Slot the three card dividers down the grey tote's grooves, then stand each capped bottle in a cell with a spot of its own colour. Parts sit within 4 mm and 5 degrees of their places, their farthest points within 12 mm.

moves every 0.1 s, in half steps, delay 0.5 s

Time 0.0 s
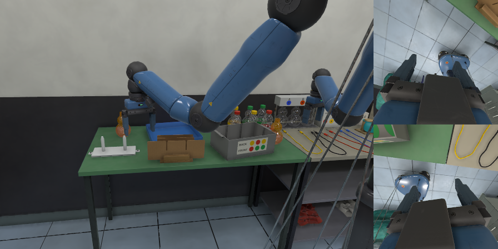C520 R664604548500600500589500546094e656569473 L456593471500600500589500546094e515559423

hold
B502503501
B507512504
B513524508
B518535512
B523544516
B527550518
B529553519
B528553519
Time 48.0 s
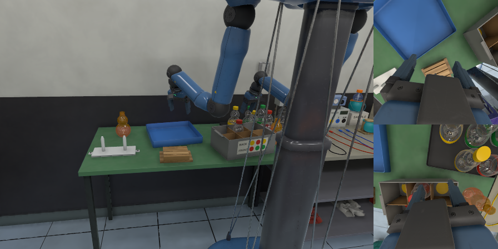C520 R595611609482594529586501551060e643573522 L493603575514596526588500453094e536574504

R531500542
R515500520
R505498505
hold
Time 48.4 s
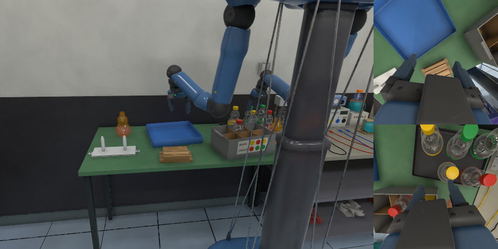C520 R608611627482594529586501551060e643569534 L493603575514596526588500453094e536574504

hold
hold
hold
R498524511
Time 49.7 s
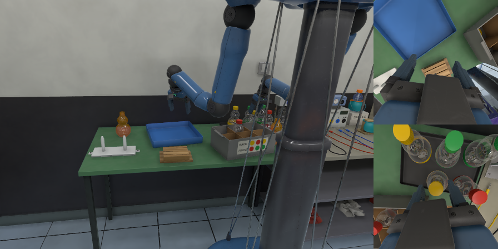C520 R614622638483594529586500550060e644566543 L493603575514596526588500453094e536574504

hold
hold
hold
R500472500
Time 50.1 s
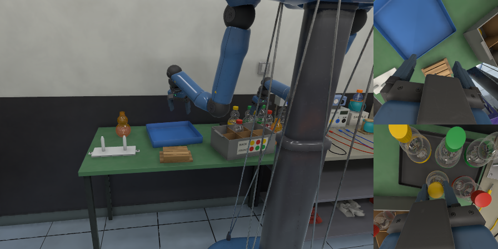C520 R614624638483594529586500550036e644566543 L493603575514596526588500453094e536574504

R500442500
R500416500
R500400500
R500394500
R500394498
R492398491
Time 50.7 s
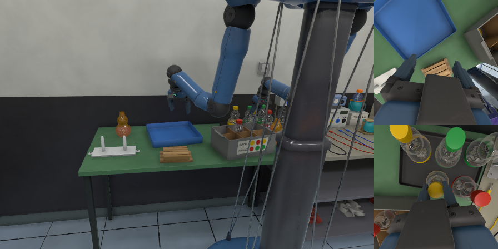C520 R614620638483594529586500550035e644566543 L493603575514596526588500453094e536574504

R478406479
R457436456
R435468438
R425490427
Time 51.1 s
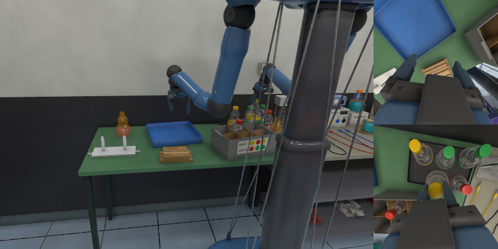C520 R614601638483594530586500550035e643564545 L493603575514596526588500453094e536574504

R425496425
R425500425
R425502425
R425500425
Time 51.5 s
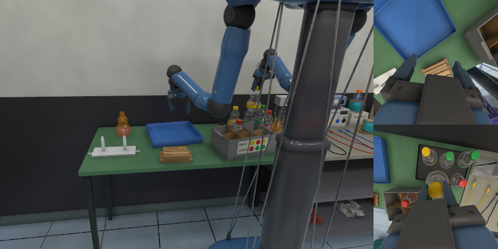C520 R609581633483594529586500550035e640563547 L493603575514596526588500453094e536574504

R425498425
R423498425
R425500425
R425500425
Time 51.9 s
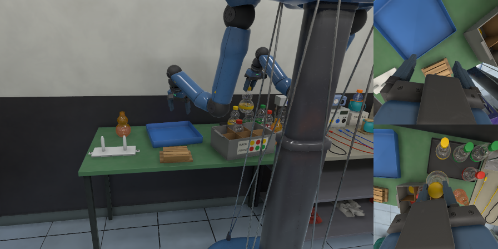C520 R592580616483594530586500550035e635566539 L493603575514596526588500453094e536574504

R427504427
R435524438
R447546450
R471554470
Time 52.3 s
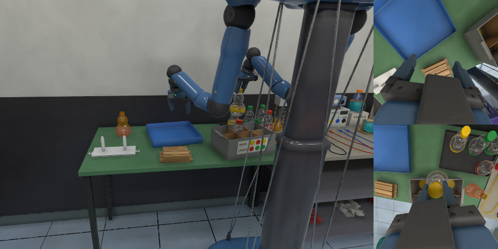C520 R575580600483594530586500550035e630567531 L493603575514596526588500453094e536574504

R492548491
R502528500
hold
hold
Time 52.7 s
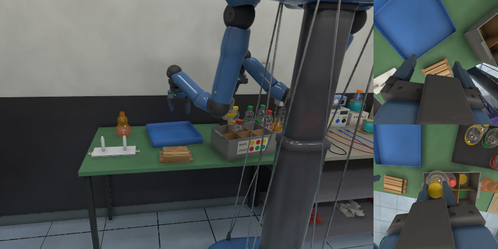C520 R559582584483594530586500550035e625568526 L493603575514596526588500453094e536574504

hold
hold
hold
R500516500
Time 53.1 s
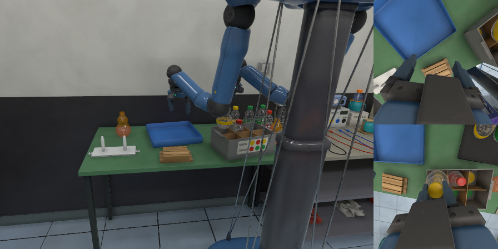C520 R556592580483594529586500550035e627569522 L493603575514596526588500453094e536574504

R500536500
R502554498
R502566498
R500572500
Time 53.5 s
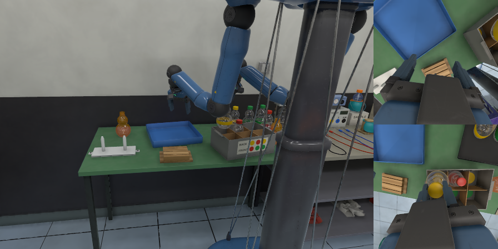C520 R556592580483594529586500550035e627569522 L493603575514596526588500453094e536574504

R500572500
R502568500
R500562500
R500548500
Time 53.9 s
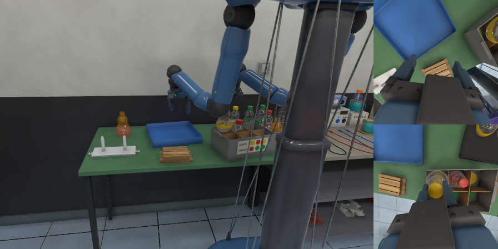C520 R556599580483594529586500550035e629570521 L493603575514596526588500453094e536574504

R500532498
R500518498
R500508500500500500525
hold
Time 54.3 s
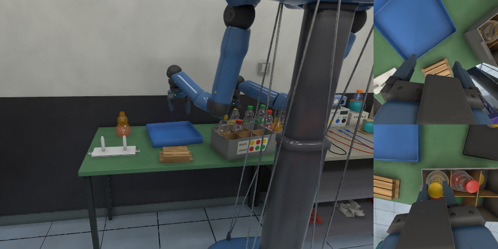C520 R556615580483594529586500550035e632571519 L493603575514596526588500453094e536574504

hold
hold
hold
hold
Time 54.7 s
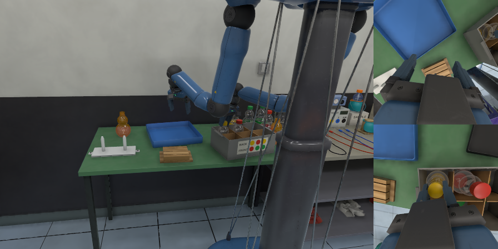C520 R556624580483594529586500550035e632571518 L493603575514596526588500453094e536574504

R502498498
hold
hold
hold
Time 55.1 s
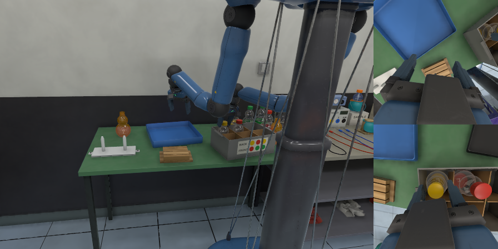C520 R556624580483594529586500550060e632571518 L493603575514596526588500453094e536574504

R500472500
R501446506
R511440529502502502500
R523446555504504501500
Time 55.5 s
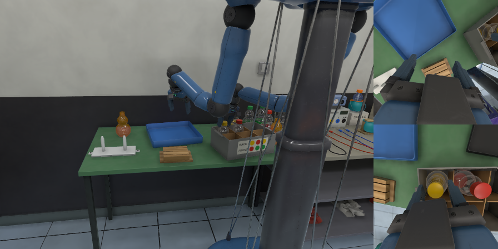C520 R556624580483594529586500550060e632571518 L493603575514596526588500453094e536574504

R533468580504504501500
R540490595507504503500
R542502599507506503500
R540500599509506503500
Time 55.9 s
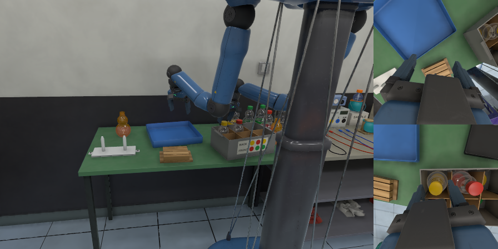C520 R557615583482594530587500550060e632571519 L493603575514596526588500453094e536574504

R542500599509506503500
R542500599509506503500
R542500599509506503500
R540498597507506505500
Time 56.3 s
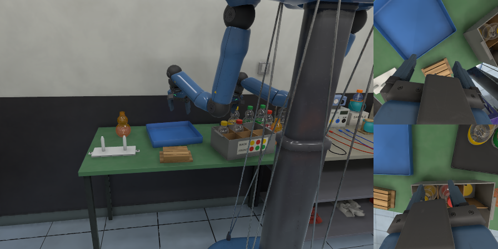C520 R564611599482592534588500548060e632570524 L493603575514596526588500453094e536574504

R540498599507506505500
R542500599509506503500
R540500597509504503500
R539498593507504503500
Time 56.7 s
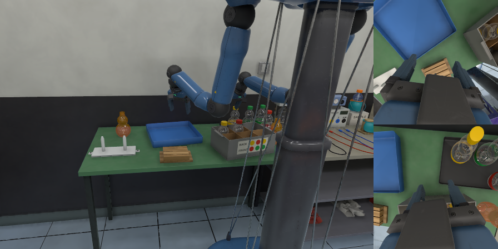C520 R574611624481589541590499543060e631566536 L493603575514596526588500453094e536574504

R532498574507504503500
R520498551504504501500
R510498525
R503498506
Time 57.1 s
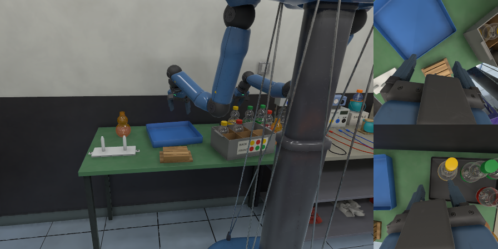C520 R582611644481587545592500540060e631562545 L493603575514596526588500453094e536574504

hold
hold
hold
hold
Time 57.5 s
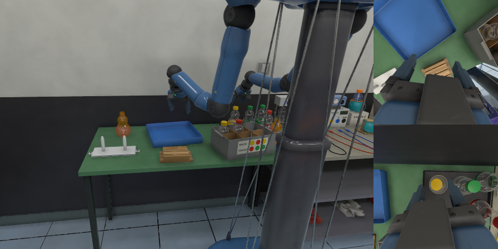C520 R588611659480585549593500537060e631555557 L493603575514596526588500453094e536574504

R495524507
R490548514
R493552509
R496544503502500500471
R500530500
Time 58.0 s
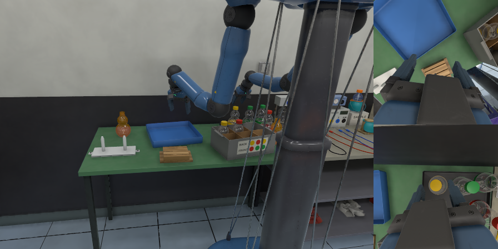C520 R588611658481585549593500537060e631555557 L493603575514596526588500453094e536574504

R500512500
hold
hold
hold
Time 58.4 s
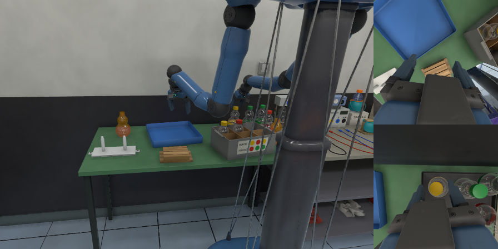C520 R587619660481585549593500537060e630551560 L493603575514596526588500453094e536574504

hold
hold
R500470498
R501440496
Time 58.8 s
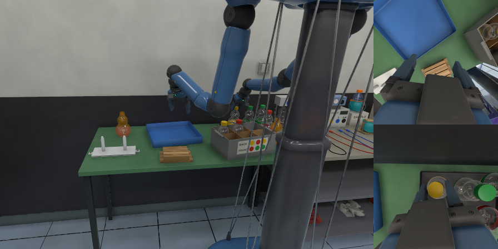C520 R587623660481585549593500537039e629550561 L493603575514596526588500453094e536574504

R504416487
R508404472
R512410447
R518428426
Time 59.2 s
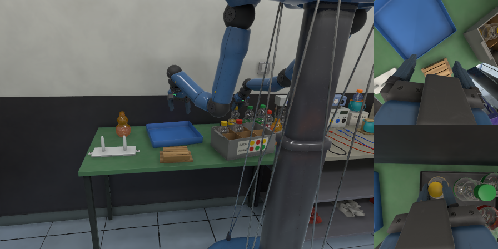C520 R587621660481585549593500537034e629551560 L493603575514596526588500453094e536574504

R522444411
R525454405
R527464401
R526474397
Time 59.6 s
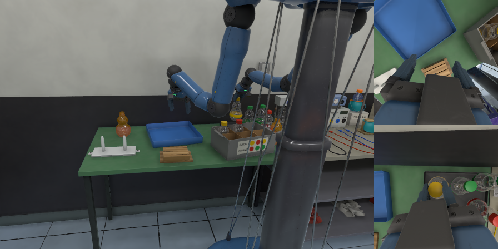C520 R588604656481585550593500537034e631556555 L493603575514596526588500453094e536574504

R526484395
R528490394
R528496394
R527502401
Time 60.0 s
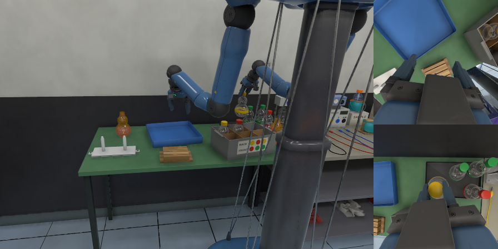C520 R593592636481585550593500537034e637566540 L493603575514596526588500453094e536574504

R518516426
R511526456
R505520481498500500500
hold
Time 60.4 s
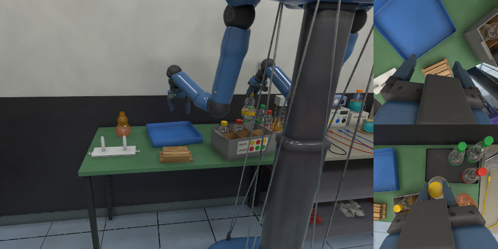C520 R599588613481585550593500537034e644573523 L493603575514596526588500453094e536574504

hold
hold
R500516498
R500536498
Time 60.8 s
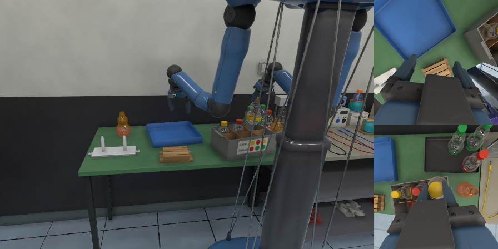C520 R603591599480585549593500537034e652575508 L493603575514596526588500453094e536574504

R502554498
R502566498
R500572500
R500572500
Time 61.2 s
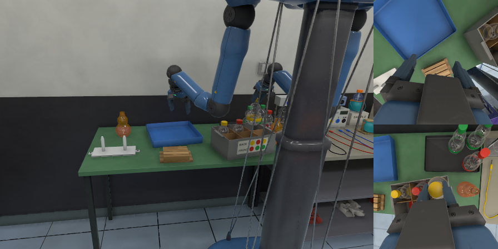C520 R603592599480585549593500537034e652575508 L493603575514596526588500453094e536574504

R500568500
R500562498
R500548498
R500532500
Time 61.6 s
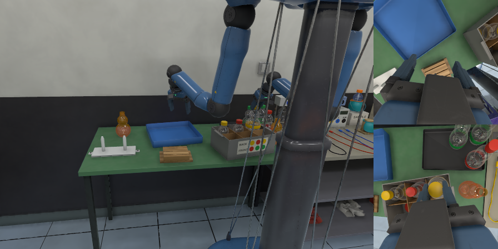C520 R603605599481585549593500537034e654575504 L493603575514596526588500453094e536574504

R500518500
R500508500500500500526
hold
hold
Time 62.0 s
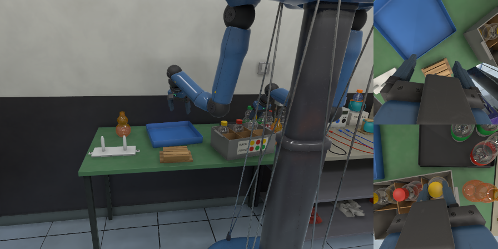C520 R603621599481585549593500537034e655575501 L493603575514596526588500453094e536574504

hold
hold
hold
hold
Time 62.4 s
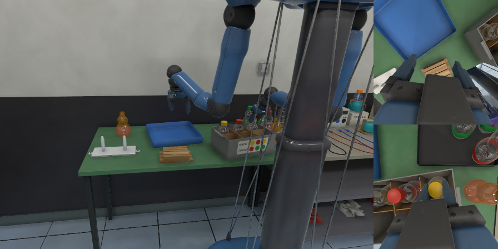C520 R603623599480585549593500537034e655575501 L493603575514596526588500453094e536574504

hold
hold
R500472500
R505446503
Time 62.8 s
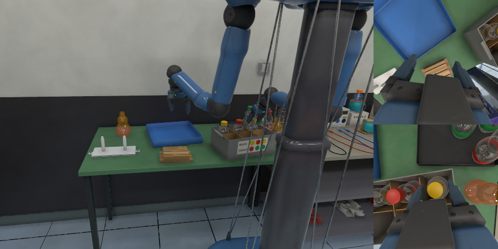C520 R603624599481585549593500537060e655575501 L493603575514596526588500453094e536574504

R519438519500494500500
R537446539498488498500
R554468558495482497500
R564490571495478497500
R569502576495478497500
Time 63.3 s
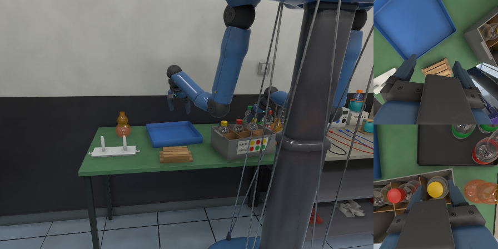C520 R603621599481585549593500537060e655575501 L493603575514596526588500453094e536574504

R571502576497478496500
R571502574497478496500
R568502572495476497500
R568500572495476497500
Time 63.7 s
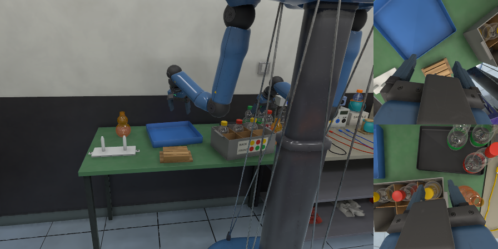C520 R610610606477586546589500545060e653575507 L493603575514595526588500453094e536574504

R566500568495480497500
R554502556497484496500
R539500538499488496500
R519498517500494498500
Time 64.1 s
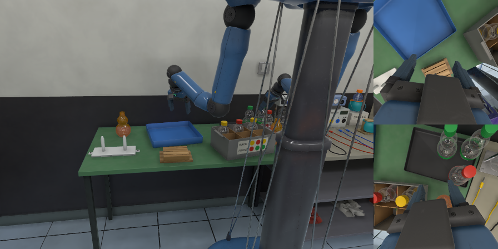C520 R625611623471588539580500560060e652573522 L493603575514596526588500453094e536574504

R505498503
hold
hold
hold
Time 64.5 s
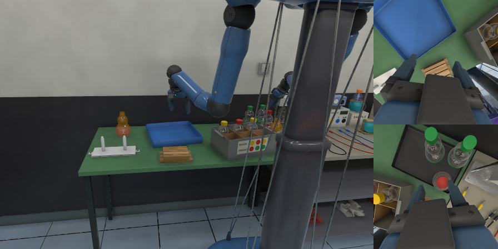C520 R639611638467589531569501572060e655567540 L493603575514596526588500453094e536574504

hold
R493524507
R485546510
R489552508
